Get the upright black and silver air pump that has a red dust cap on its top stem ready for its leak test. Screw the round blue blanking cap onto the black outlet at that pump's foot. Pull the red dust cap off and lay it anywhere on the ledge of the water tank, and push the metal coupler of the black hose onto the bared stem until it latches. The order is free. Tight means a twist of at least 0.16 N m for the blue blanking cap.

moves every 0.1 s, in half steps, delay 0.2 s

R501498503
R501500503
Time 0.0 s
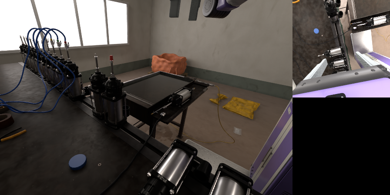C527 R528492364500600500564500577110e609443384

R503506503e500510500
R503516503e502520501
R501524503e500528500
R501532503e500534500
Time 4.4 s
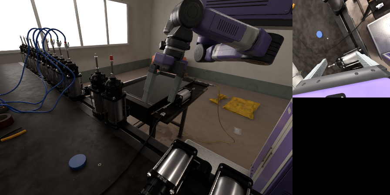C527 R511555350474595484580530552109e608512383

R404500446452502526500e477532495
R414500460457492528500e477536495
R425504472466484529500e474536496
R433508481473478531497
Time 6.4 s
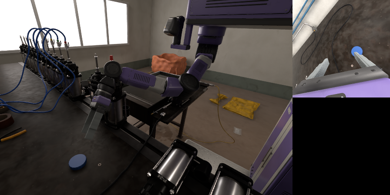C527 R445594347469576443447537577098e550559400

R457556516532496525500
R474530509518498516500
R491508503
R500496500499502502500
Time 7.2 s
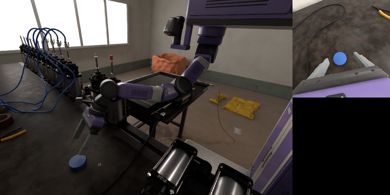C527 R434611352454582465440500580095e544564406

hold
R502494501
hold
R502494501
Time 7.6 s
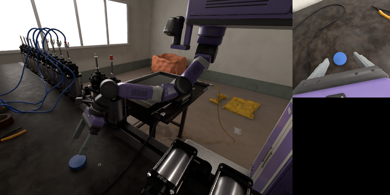C527 R434611352454582465440500580095e544564406

hold
hold
R497530484500500500497
R493564470500500500494
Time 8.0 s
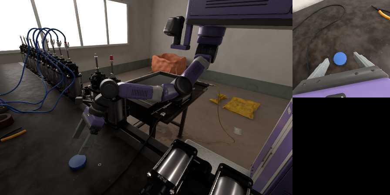C527 R434610352454582465440500580095e544564406

R493570475
R496556486499500502494
R498542493499500502495
R501530498
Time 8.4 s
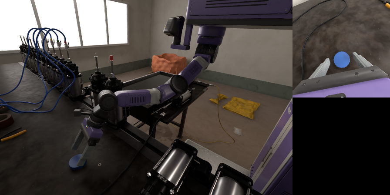C527 R432623347454582466440500580085e540564409

R502514501
hold
hold
R501496503500500500494
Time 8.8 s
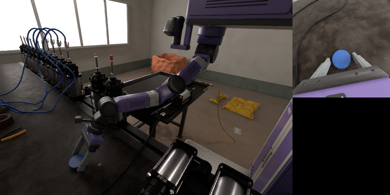C527 R432629346454582465440500580084e538565411

hold
R502496501500500500494
hold
R502496501500500500494
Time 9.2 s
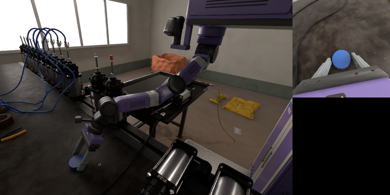C527 R432629346454582465440500580072e538565411

hold
R501496503500500500494
hold
R502496501500500500494
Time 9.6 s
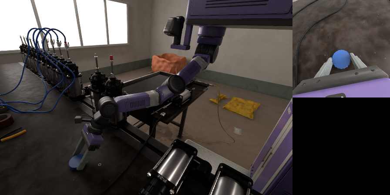C527 R432629346454582465440500580067e538564411

hold
hold
hold
hold
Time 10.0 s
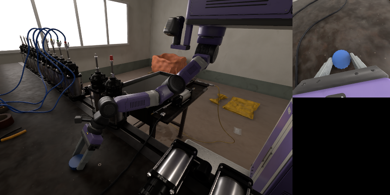C527 R432629346454582466440500580067e538564411

R502488501e501490498
R502480501e501480498
R502470501e500470500
R501462503e499464502
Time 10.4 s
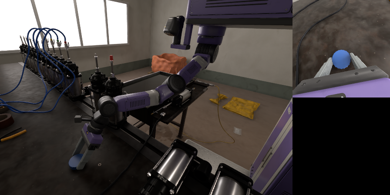C527 R432627346454582465440500580067e538562411

R502454501e500460500
R502448501e501460498
R502450501e503460499
R501456503e500460500
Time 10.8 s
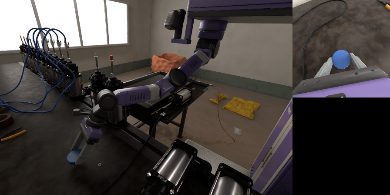C527 R432619346454582465440500580067e538556411

R501458503e499460502
R502454501e500458500
R502456501e500458500
R502456501e500460500
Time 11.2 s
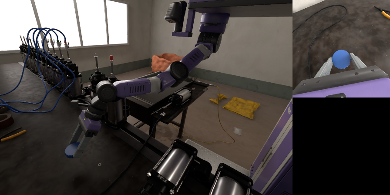C527 R432610346454582466440500580067e538548411

R501458503e499462502
R502460501e497460501
R502460501e497460501
R501458503e499460502
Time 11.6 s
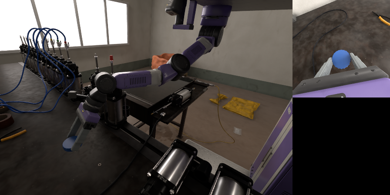C527 R432600346454582466440500580067e538537411

R501456503e499458502
R502454501e500456500
R502456501e500458500
R502458501e499460502
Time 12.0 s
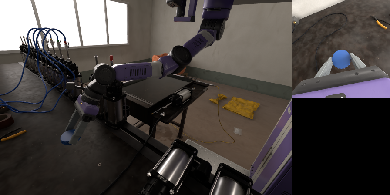C527 R432591346454582465440500580067e538528411

R501456503e499460502
R501454503e500460500
R502458501e500460500
R502462501e497462501
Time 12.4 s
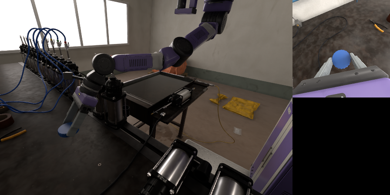C527 R432582346454582465440500580067e538519410

R502460501e499462502
R502460501e499462502
R504460501e499462502
R501456503e499460502
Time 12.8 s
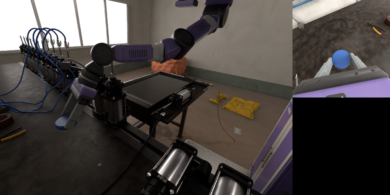C527 R432575346454582466440500580067e538513411

R501456503e500460500
R502460501e500462500
R502462501e499464502
R502468501e497464503
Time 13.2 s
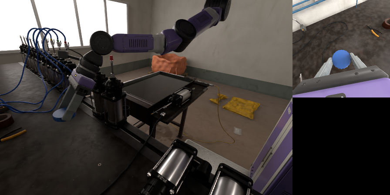C527 R432567346454582465440500580067e538505411

R503476503e496466505
R504484501
hold
hold
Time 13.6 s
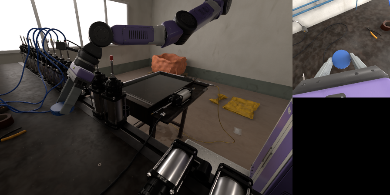C527 R432561346454582466440500580067e538497411

hold
hold
hold
R501496503
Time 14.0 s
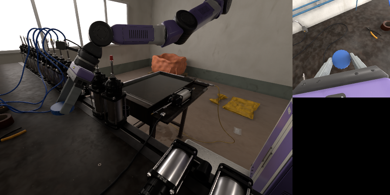C527 R432561346454582466440500580067e538497411

Re494506511
Re491512516
Re491514516
Re491512516
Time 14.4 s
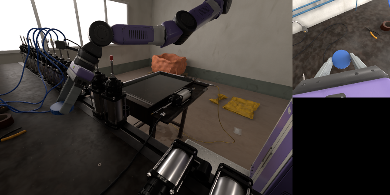C527 R432561346454582466440500580067e537498413

Re490510518
Re488508517
R502494501e488508517
R502496501e488506517
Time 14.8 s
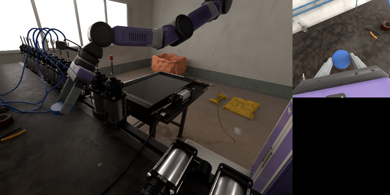C527 R432561346454582466440500580067e536500415

Re488504517
Re488502517
Re488502519
Re486500519
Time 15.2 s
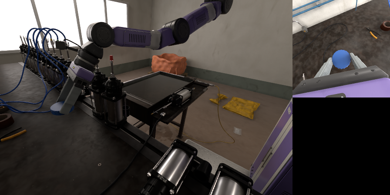C527 R432561346454582466440500580067e533502419

hold
Re488498517
Re483498520
Re484496518
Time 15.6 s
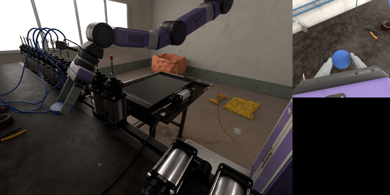C527 R432561346454582466440500580067e530502423

Re486494517
Re486492517
Re489492515
R517504514
